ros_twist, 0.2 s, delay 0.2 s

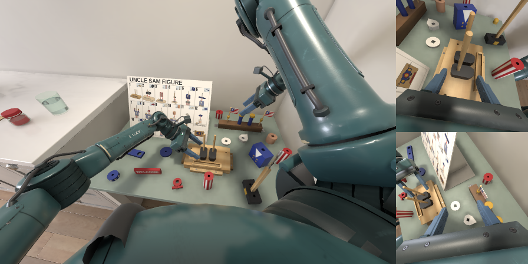R 445 -432 194, 43 36 -83, 65 -76 0, 68. L 420 -192 66, -42 -61 -67, -82 57 0, 68. Base. Head -26 45. Camera 102 -36 532, 63 -31 -71, -44 -90 0

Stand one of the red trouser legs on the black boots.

right_twist: {linear: {x: 0.000, y: 0.000, z: 0.000}, angular: {x: 0.00, y: 0.00, z: 0.00}}
right_gripper: {position: 0.068}
left_twist: {linear: {x: -0.029, y: 0.159, z: 0.051}, angular: {x: -0.01, y: -0.01, z: -0.09}}
left_gripper: {position: 0.054}
cmd_vel: {linear: {x: 0.000, y: 0.000}, angular: {z: 0.00}}
head: {pan: 0.00, tilt: 0.00}
